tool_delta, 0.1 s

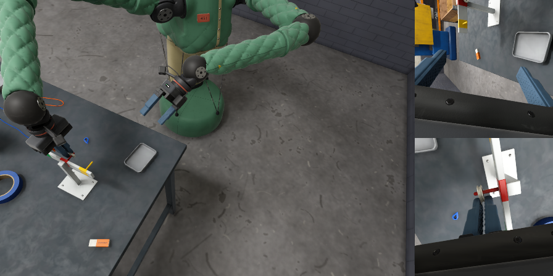R -380 752 397, 16 99 -6, -42 1 -91, 5. L -114 689 512, -63 50 -60, 36 87 34, 110. Camera 904, 8 84 53, 100 -9 0

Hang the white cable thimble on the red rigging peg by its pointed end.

R500504501500500500495 L500500500
